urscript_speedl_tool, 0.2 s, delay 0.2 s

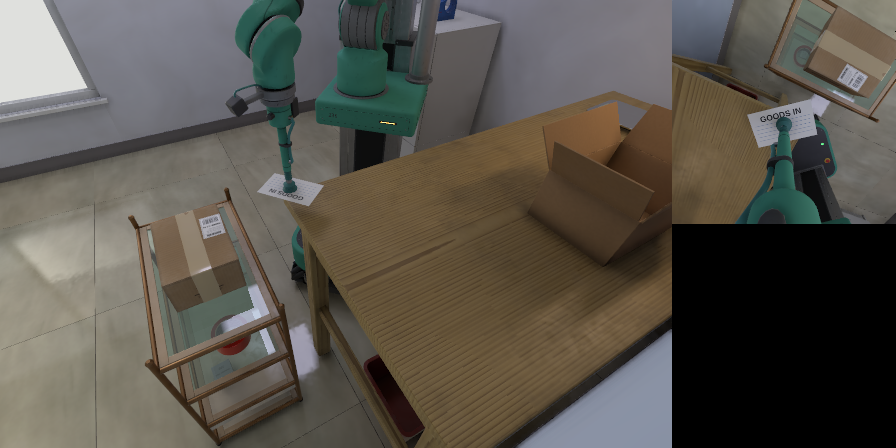R -104 466 598, 1 100 1, -88 1 47, 0. Camera 1301, 0 69 72, 100 1 0

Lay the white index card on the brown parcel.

speedl(in_tool([0.150, 0.174, 0.058, 0.02, -0.02, 0.55]), a=5)
rq_move(255)
